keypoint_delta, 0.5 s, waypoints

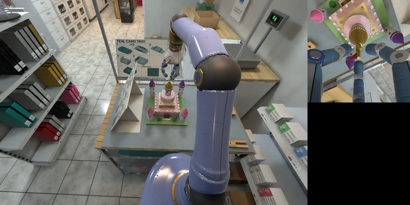R 93 426 556, -4 100 1, -45 -2 89, 27, tips 0 -22 146, 18 11 147, -19 11 146. Base. Camera 757, 0 77 64, 100 0 0

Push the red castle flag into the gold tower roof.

R511448407514500471485499528t500484500i514508500m486508500 B500500500
